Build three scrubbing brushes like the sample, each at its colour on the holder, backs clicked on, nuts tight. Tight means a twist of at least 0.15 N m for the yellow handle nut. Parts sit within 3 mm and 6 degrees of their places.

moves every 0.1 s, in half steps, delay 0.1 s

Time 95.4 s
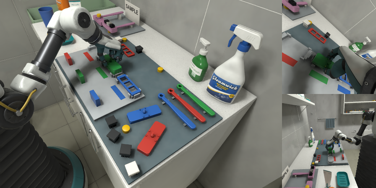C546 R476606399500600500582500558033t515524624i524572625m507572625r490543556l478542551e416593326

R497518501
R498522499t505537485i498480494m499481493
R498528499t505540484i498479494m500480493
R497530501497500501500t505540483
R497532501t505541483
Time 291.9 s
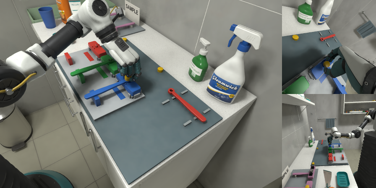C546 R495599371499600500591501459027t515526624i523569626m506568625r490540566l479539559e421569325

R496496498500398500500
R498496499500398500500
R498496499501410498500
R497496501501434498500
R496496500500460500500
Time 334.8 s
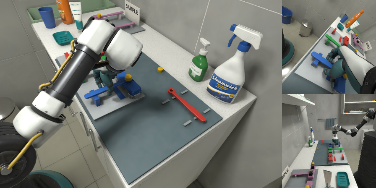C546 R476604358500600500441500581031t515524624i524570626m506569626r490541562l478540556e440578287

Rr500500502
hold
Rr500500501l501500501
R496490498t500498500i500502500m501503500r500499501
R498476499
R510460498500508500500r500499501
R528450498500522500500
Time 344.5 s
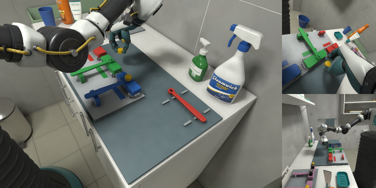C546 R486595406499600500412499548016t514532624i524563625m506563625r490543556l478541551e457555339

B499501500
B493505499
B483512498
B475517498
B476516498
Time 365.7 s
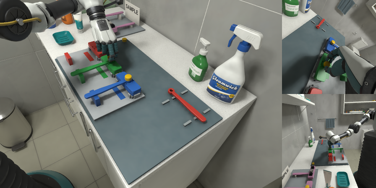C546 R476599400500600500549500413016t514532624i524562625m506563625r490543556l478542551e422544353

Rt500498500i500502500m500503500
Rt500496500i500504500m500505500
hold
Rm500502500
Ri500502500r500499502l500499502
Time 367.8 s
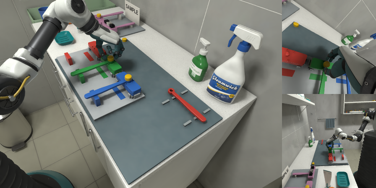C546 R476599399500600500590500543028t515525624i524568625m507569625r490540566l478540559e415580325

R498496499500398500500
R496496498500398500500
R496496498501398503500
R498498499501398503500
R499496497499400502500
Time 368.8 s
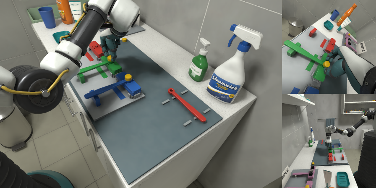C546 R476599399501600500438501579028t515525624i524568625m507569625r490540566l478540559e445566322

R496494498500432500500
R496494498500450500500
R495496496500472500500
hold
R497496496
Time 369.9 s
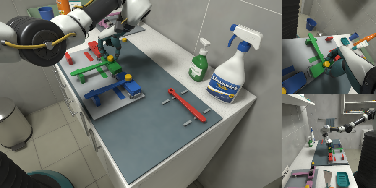C546 R477599399500600500407500536024t515527624i524566626m507567625r490540566l478540559e446549337

Rt500504500i500496499m500496500
R496498498i500499499m500496500
R496500498t500499500i499498500m499500500
R496502498t501507498i499495499m499498499r500500499l501500500
R497502496500504500500t501514496i498491498m499495498r500500497l501500498
R497502496500516500500
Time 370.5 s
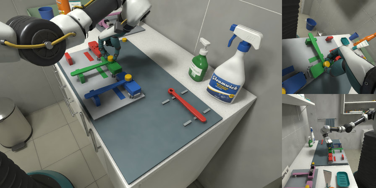C546 R476599399500600500407500536018t515530624i524563626m506563625r490540565l479540559e446549337

R497502496500530500500t501515495i498491497m500494498r500500497l501500497
R497502496500552500500t502517495i498490497r500500497
R496500498500570500500t503518494m500493497l500500498
R496502498500584500500r500500497l500500498
R496502498500596500500l500500498
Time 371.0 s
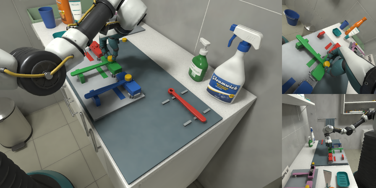C546 R476599399500600500429500570016t514531624i524562625m506562624r490540561l479540555e446561327

R496502498500600500500r500501497l500501498
R496502500500602500500
R496502500500602500500i499489496l500501498
R496502500500602500500r499501498
R496502500498602499500
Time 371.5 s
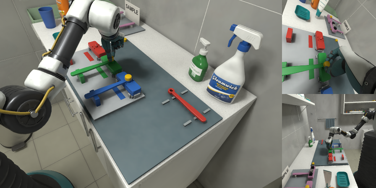C546 R476599399500600500510500600016t514531624i524562625m506562624r490541558l479541552e437578313

R496502500498602499500
R496502500499604497500t505517494i497491497r500502499l500501499
R496502500499602497500
R496502500498602499500
R497502501498602499500
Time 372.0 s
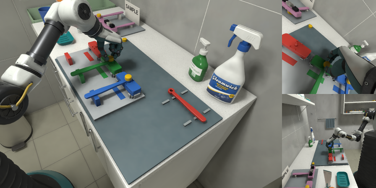C546 R476599399500600500584500554016t514531623i524562625m506562624r490543556l478542551e418582322

R497502501498602499500
R496500500498604499500
R497500501500602500500
R497500501500602500500
R498500499498598499500
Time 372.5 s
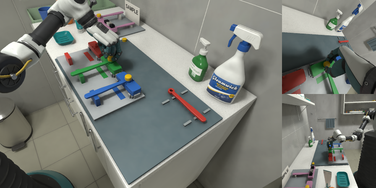C546 R476599399499600500595501468016t514531623i523562625m506562624r490543556l478542551e414571337

R498500499498586499500
R498500499500576500500
R496500498500562500500
R496500498500544500500
R496500498500524500500
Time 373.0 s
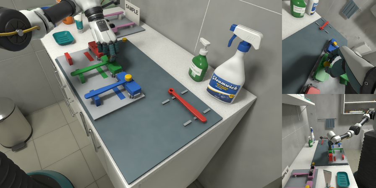C546 R476599399500600500554500416016t514531623i523562625m506562624r490543556l478542551e420550351

hold
hold
Rt505516495m500494498
Rt502508498i499495499m500497499
Rt500499500i500501500m500501500
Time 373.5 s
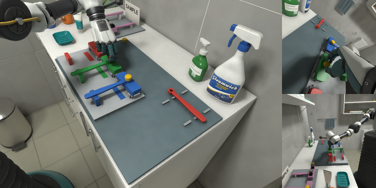C546 R476599399500600500548500412016t514531623i523562625m506562624r490543556l478542551e422544354

Rt500498500i500502500m500502500
Rt500497500i500503500m500503500
hold
Rt500498500m500502500
Rt500499500i500501500
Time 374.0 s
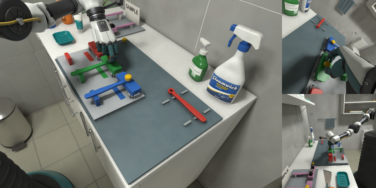C546 R476600400500600500548500412023t514528623i524566625m506566625r490543556l478542551e422544354

R497494496
Rt501499501i500502500r500498504l500498504
Rm500501501r500499504l500499503
R496494498500490500500t501499501r500498507l501498506
R496492498500476500500t501499500m501501501l500500503
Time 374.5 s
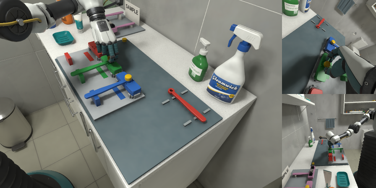C546 R476600400500600500549500413026t514526624i524568625m506567625r490541559l478541554e422544353

R496494498500458500500r500500504l500500503
R496494498500440500500r500500502l500500502
R497496496500424500500r500500502
R497496496500412500500
R496496498500406500500r500500502l501500501
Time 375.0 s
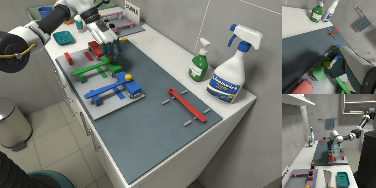C546 R476599399499600500584501446027t515526624i524568625m507568626r490541565l478540558e417561345

R496496498500400500500
R496496498501398498500
R497496496501400498500l500499501
R499496497500400500500
R498496499500400500500
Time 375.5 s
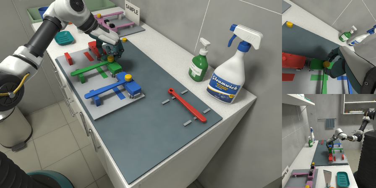C546 R476599399500600499595501532027t515525624i524568625m507568626r490541566l479539559e414578329

R498496499502398501500
R496496498502398501500
R498496499500398500500
R498496499500398500500
R498496499499398502500
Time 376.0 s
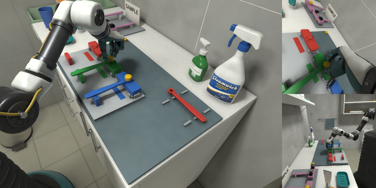C546 R476599399501600499533500594027t515525624i524568625m507568626r490541566l479539560e427582316

R499496497499400502500
R499496497501400503500
R499496497501400503500
R498494499499402502500
R498494499499408502500
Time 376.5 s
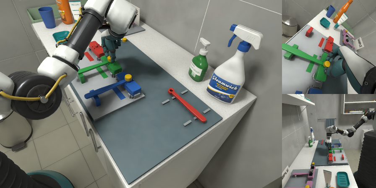C546 R476599399501600500447501585027t515525624i524568625m507568626r490541566l479539560e444571318

R496494498500416500500
R496494498502432501500
R496494498500448500500
R497494496500470500500
hold
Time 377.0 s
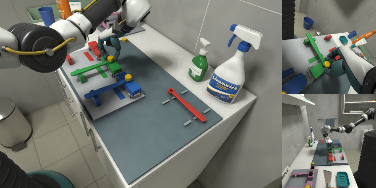C546 R476599399500600500408500538027t515525624i524568625m507568626r490541566l479539560e446552335

R497496496
hold
hold
hold
Rt500504500i500495500m500494500
R495496497498500499500
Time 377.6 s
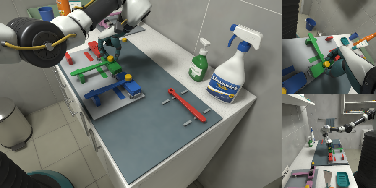C546 R477599399500600500407500536027t515526624i524568625m507568626r490541566l479539560e446550337

Rt500504500i500495500m500494500
R495498497t500504500i500496500
Rt500504499i500498499m500497498r500500499
R496500498t501511497i499495498m499494497r500500497l500501498
R496502498t502519494i499492497m499491496l501500497
R496502498500502500500t502519494r500500497l501501497
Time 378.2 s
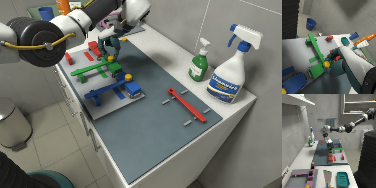C546 R476599399500600499407500536018t515529624i524562625m507562625r490541565l478539559e446549337

R496502498500514500500t502519494i499491498m500491497r500500497l501501497
R496502498500530500500i498491497r500500497
R497502496500552500500r500500497l500500498
R497502496500570500500r500500497l500500498
R495504496500584500500
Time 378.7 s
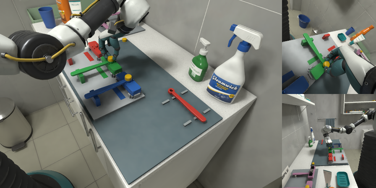C546 R476599399500600499416501554016t515530624i524561625m506561625r490541561l479540555e446557331

R495504496500594500500r500501497l500501498
R495504497500600500500
R495504497500604500500
R495504497500602500500t504519494r499501498l500501498
R494504499500602500500
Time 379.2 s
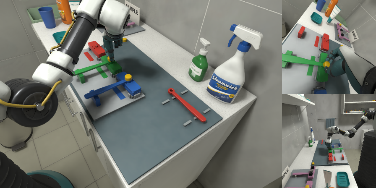C546 R476599399500600499483501599016t514530624i524561625m506561625r490541557l478541552e440575314

R494504499500602500500
R494504499500602500500
R496504500498602499500
R496504500497602501500
R496504500498604499500
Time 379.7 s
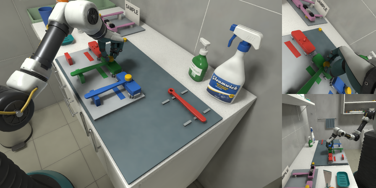C546 R476599399500600500566500575016t515530624i524561625m506561625r490542556l478542551e422582319

R496504500498602499500
R496504500498604499500
R496504500500604500500
R495502502500602500500
R496502503500602500500
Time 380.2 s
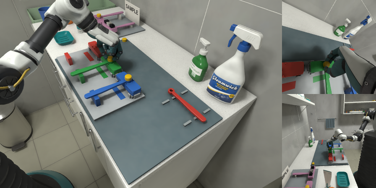C546 R476599399499600501600501494016t515530624i524561625m506561625r490542556l478542551e413575334

R497502501498596499500
R497502501497586501500
R497502501499578502500
R496502498500562500500
R496502498500542500500
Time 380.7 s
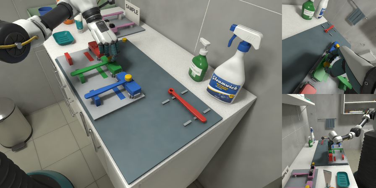C546 R476599399500600500565500424016t514531624i524561625m506562626r490542556l478542551e419554349

R496502498500522500500
hold
R496502498502502501500
hold
hold
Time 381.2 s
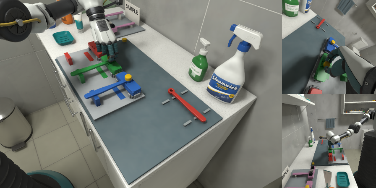C546 R476599399500600500549500413016t515531624i524561625m506562626r490542556l478542551e422545353

Rt504518494m499490496r500501500
Rt502509498i499496499m500495498
Rt500499500i500501500m500501500r500499500
Rt500498500i500502500m500503500r500499500
Rt500496500i500504500m500504500
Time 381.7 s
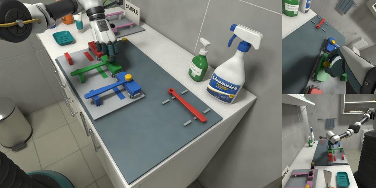C546 R476600399500600500549500413018t515530624i524562625m506563625r490542556l478542551e422545353

R496500498t500493500i500507500m500509500r500499502l500499502
Rt500493500i500508500r500499506l500499503
Rt500497500i500505500m500504500r500499505l501498506
Rl500499504
Rr500501504
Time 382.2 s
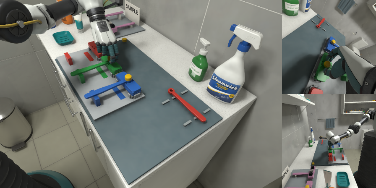C546 R476600400500600501549501413034t514522624i524571625m506572626r490540560l478541554e422545353

Rl500500502
R496494498500492500500r500501503
R496492498500480500500r500500502
R496492498500462500500l501500501
R496494498500442500500r500499501
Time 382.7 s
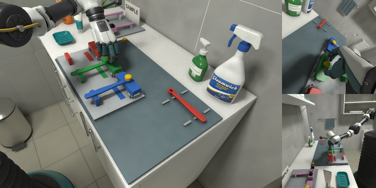C546 R476600400499600501554501416033t514523624i524571625m506571625r490541565l478540558e421549352

R497496496500426500500r500499501l500500501
R497496496501416498500
R497494496501408498500l500499501
R496494498500408500500
R496496498500408500500
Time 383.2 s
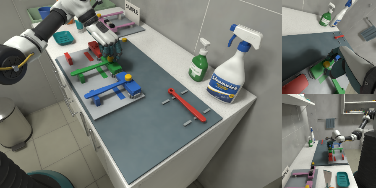C546 R476599399499600501594501466033t514523624i524571625m506571625r490540566l478540559e414569339

R498496499500410500500
R499496497501420498500
R496494498501442498500
R496496498500464500500
R496496500500484500500
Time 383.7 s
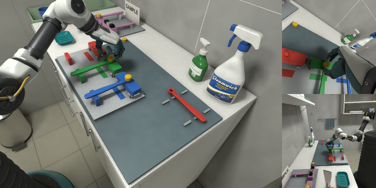C546 R476599399500600500593500537033t514523624i524571625m506571625r490540566l478539559e414580326

hold
hold
hold
hold
R498502499t501508501i500492501m500490500
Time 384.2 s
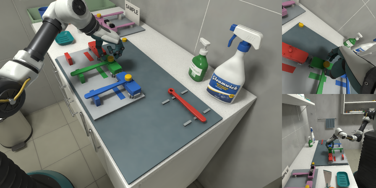C546 R476599399500600500590500543033t514523624i524571625m506571625r490540566l478539559e415580325

R498508499t501503500i500499500m500498499
R497506501500498500500t501513497i499494499m500493498r500501498l501500498
Rt500505500i500494500m500495500r500501500l501500500
Rt500502500i500496500m500496500r500500501
Rt500496501i500496501m500502501r500500501l500500501
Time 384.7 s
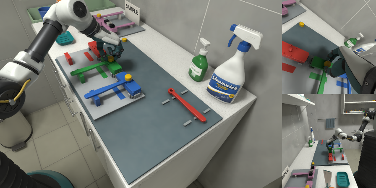C546 R476600399500600500590500544019t515530624i524564625m506564625r490541565l479539559e415581325

Rt501507498i499497499m500497498
Rt502519494i499492497m500491496r500500497l500500498
R496500498t502521493i499491496m499489496
R496500498t501516495i499492497m499492497r500500497l501500497
R496502498t501518494i498492497m499491496r500500497l501501497
R498504499500504500500r500500497
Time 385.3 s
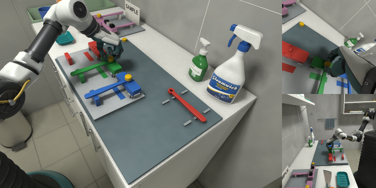C546 R476601399500600500590500544016t515531624i524562625m506563625r490540564l479539557e415581325

R498504499498518499500t502519493i498491497m500490496r500500497l500500498
R498504499498536499500t502522492i498490497m500489496r500500497l500500498
R499504497500552500500t503524491i498488496m500487495l500500498
R497504496500564500500t503526490r500501497l500501498
R497504496498562499500t504526490l500501498
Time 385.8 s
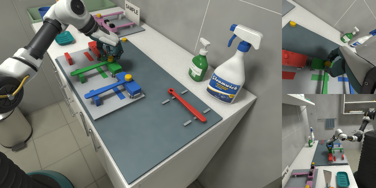C546 R476601400500600500597500523016t514532623i523561625m506563625r490540559l479540553e413579329

R497502496498556499500
R497502496500550500500t506526490r499501498l500501499
R495502496500550500500
R495502496497550501500
R495502496497548501500t508526490m500486494r500502499
